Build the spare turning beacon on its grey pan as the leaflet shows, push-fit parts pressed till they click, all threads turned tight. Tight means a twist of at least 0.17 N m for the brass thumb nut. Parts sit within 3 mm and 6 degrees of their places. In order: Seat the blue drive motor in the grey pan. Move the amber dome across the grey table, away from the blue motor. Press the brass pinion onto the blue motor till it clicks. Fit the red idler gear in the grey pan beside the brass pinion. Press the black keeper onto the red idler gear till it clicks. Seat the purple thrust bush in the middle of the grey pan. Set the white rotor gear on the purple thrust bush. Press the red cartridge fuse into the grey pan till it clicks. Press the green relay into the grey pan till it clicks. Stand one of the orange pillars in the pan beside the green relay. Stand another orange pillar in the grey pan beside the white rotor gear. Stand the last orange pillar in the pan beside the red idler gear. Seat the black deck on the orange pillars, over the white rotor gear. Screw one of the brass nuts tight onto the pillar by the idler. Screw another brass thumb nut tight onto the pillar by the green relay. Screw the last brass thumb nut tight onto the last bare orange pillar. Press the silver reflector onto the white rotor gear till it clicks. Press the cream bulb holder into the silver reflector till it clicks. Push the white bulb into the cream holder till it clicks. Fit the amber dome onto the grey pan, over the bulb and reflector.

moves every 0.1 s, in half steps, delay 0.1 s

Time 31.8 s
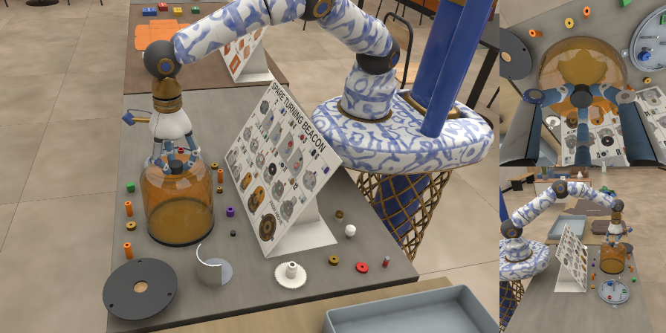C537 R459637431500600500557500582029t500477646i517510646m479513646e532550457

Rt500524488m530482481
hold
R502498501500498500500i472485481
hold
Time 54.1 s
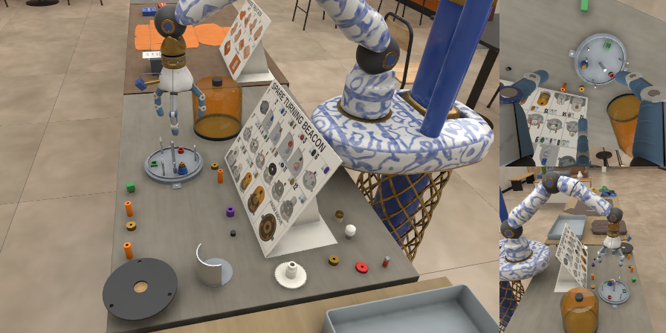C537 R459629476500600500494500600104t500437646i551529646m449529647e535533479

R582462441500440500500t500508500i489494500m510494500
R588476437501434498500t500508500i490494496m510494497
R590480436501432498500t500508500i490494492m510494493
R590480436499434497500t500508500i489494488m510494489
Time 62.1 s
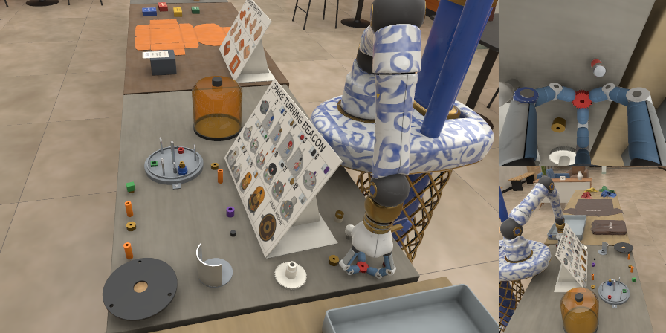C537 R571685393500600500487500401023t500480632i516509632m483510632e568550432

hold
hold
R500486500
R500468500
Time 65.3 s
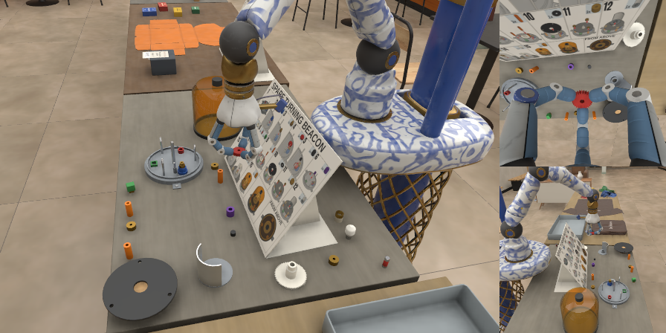C537 R494627429501600500465501406022t500480632i516509632m483509632e548525475

R421526573499508502500
R422526576500508500500i497497498m504497498
R426524577500510500500
R427524580501510503500
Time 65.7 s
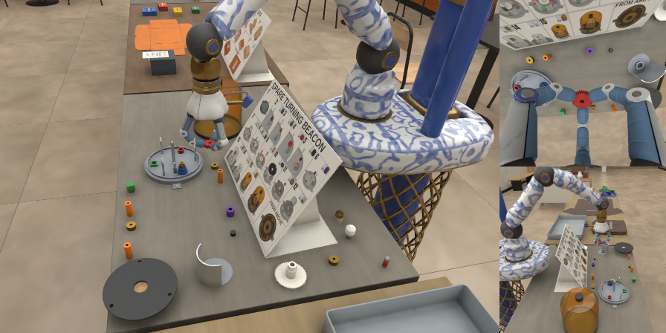C537 R477633444501600500459500409022t500480632i516509632m483509632e539530480

R430524583501508503500
R430526583499508502500
R429528582500510500500
R432532579500508500500
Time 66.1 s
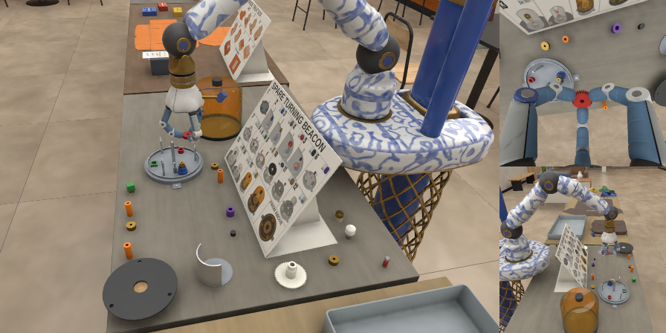C537 R462638462501600500453500412022t500480632i516509632m483509632e530536486

R439548571499508502500
R450566560501506503500
R470586536501504503500
R489596513
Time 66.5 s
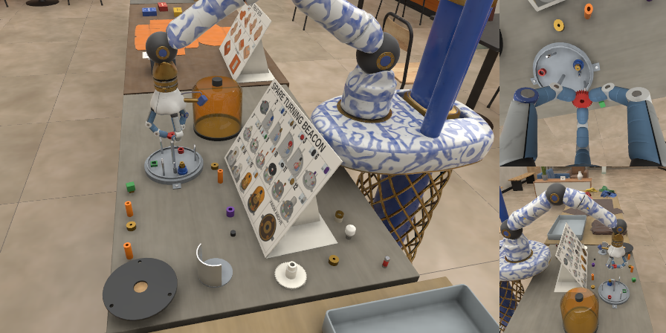C537 R450650477501600500448501414022t500480632i516509632m483509632e520547492

R499582502
R502560501
R501534498
R501518498
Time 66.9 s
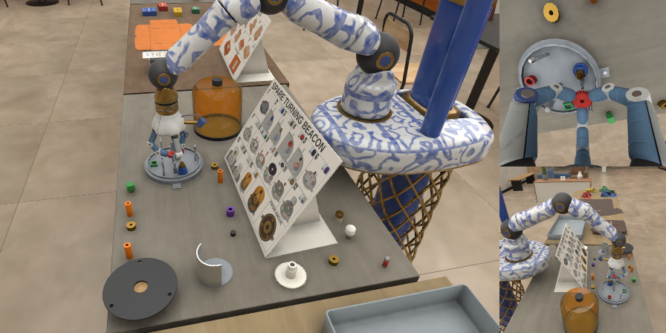C537 R449666478501600500448501415022t500480632i517509632m483509632e514557492

hold
R502502501
hold
hold
hold
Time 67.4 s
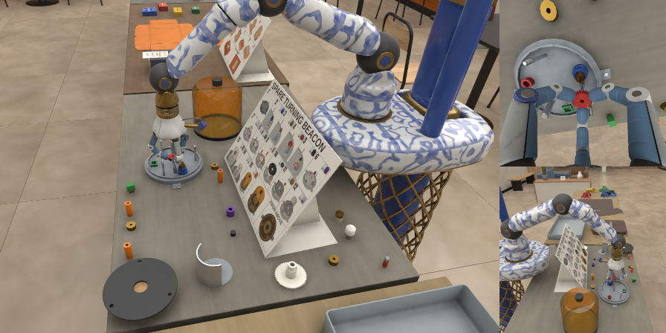C537 R449668478500600500448500415022t500480632i517509632m483509632e514558492

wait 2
R500502500
R500506500
R502508501
R502510501
R502510501
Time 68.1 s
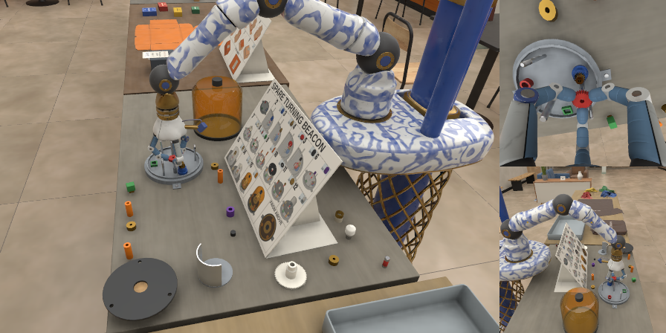C537 R449669478500600500448500414022t500480632i517509632m483509632e513558492

R500510500
R500508500
R500506500
R500504500i496499499m504496498
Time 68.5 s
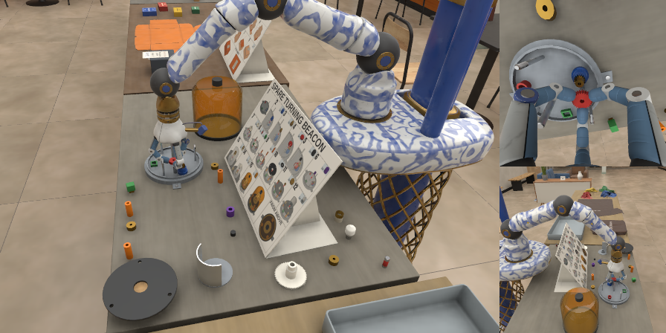C537 R449671478500600500448500414022t500480632i517509632m483509632e513560491

R500504500
R500504500
R500504500
R500506500
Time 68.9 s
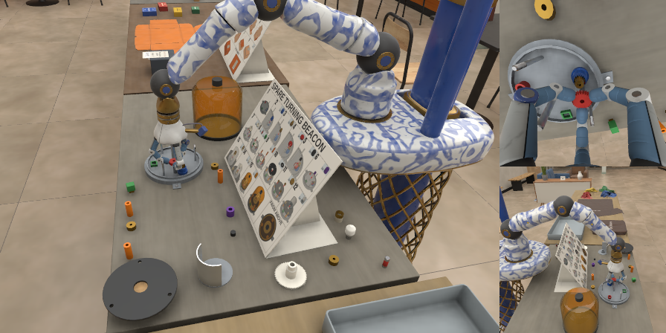C537 R449672478500600500448500414022t500480632i516510632m483509632e512560491

R500510500
R500496500
hold
Rt500503499i496497497m504497497
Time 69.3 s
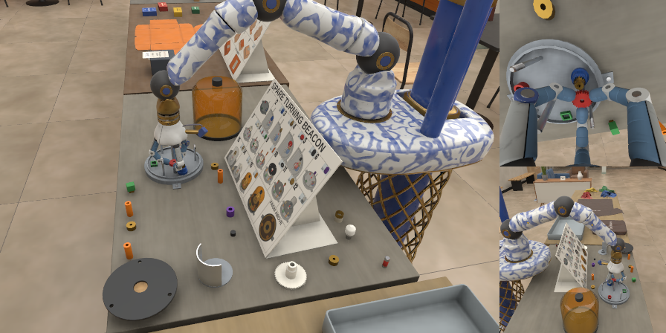C537 R449672478500600500448500414022t500480632i516510633m483508632e512561491

hold
hold
hold
hold
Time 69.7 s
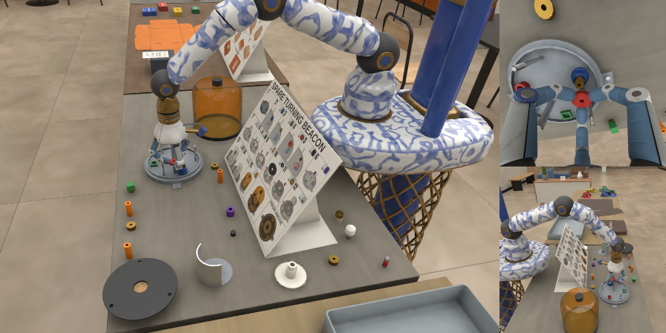C537 R449672478500600500448500414022t500479633i516509632m483508632e512560491

R500502500
R500506500
R500508500
R500508500
R500506500
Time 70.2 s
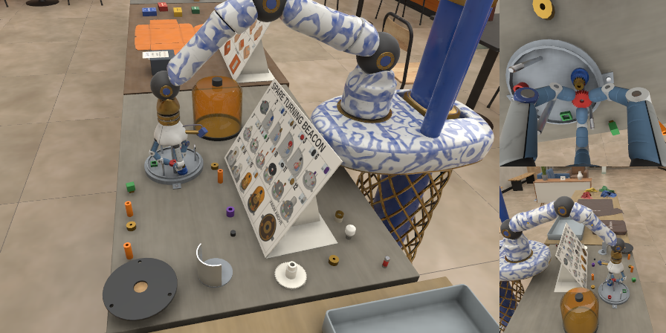C537 R449673478500600500448500414022t500479633i516509632m483508632e512561491

R500506500
R500508500
R500506500
R500504500
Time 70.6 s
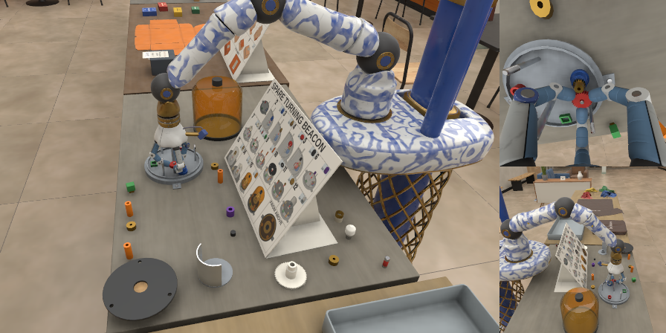C537 R449675478500600500448500414022t500479633i516509632m483508632e512562491

R500504500i497498499m504498498
R500504500
R500504500
hold
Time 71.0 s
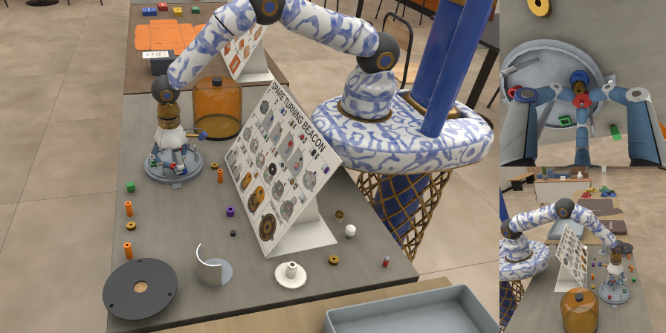C537 R449676478500600500448500414022t500479633i517509632m483509632e511563491

R500504500
R500506500
hold
R500500500
hold
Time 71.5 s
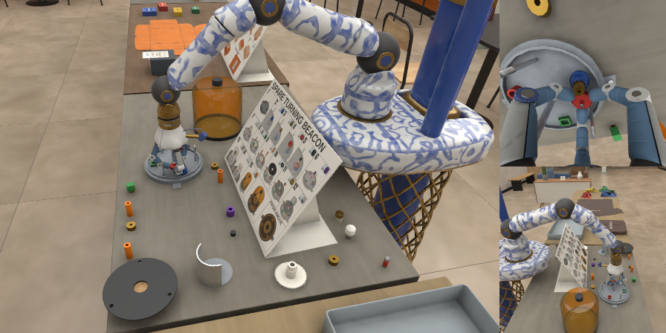C537 R449676478500600500448500414022t500480632i516509632m483509632e511563491

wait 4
Rt500502499i498498499m503499499
R500500500500502500500t500501500i499500500m501500500
Rt500499500i501500500m499500500
Rt500498500i501501500m499500500
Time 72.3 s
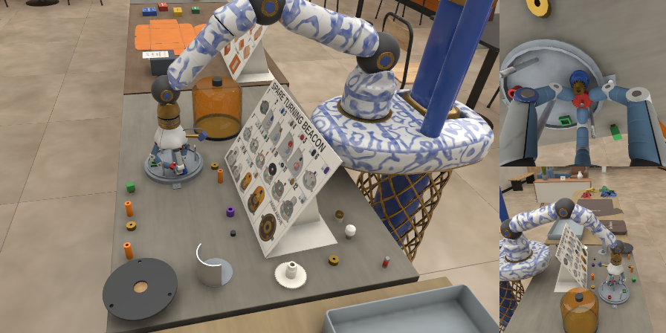C537 R449676478500600500447500415023t500479633i517509633m483509632e511563491

Rt500498500i502501500m498501500
R500502500500502500500t500497500i502502500m498501500
Rt500497500i503502500m497502500
R500498500t500498500i503502500m497502500
R500488500500498500500
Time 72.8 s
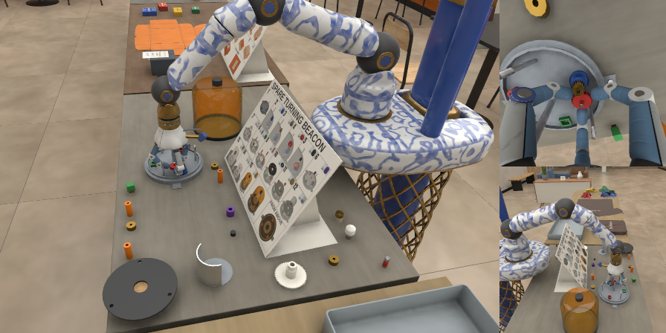C537 R449676478500600500447500415030t500476633i520511633m481510632e511563491

R502474501
R502450501500498500500
R504430495500502500500m500501500
R518430475501522498500
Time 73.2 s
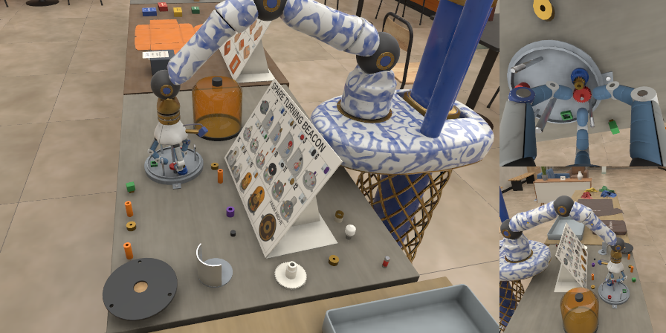C537 R450668478500600500448500415033t500475633i522512633m478512632e514556491

R538444450501546498500
R551474434501560498500
R557500427500568500500
R558514426500570500500
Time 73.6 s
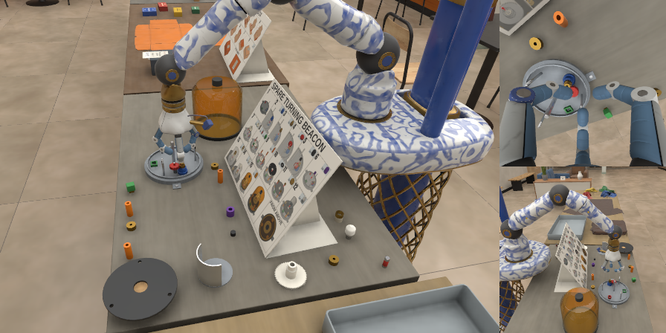C537 R457659468500600500426500433034t500475633i522512633m479513632e520549485

R560518424501570498500
R560520424501572498500
R560520426500572500500
R558518426500570500500
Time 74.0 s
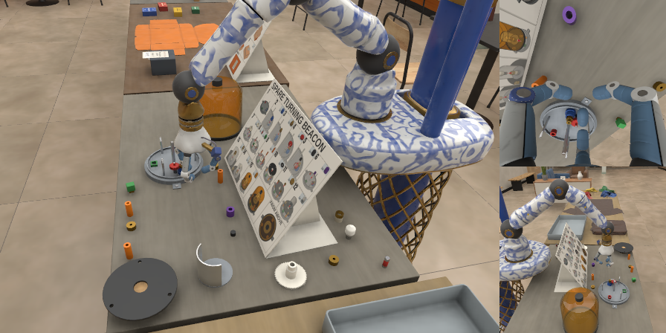C537 R469663452500600500402500480034t500475633i522512633m479513632e526546471

R559518424500570500500
R560520424500570500500
R560520426500570500500
R557522427500568500500
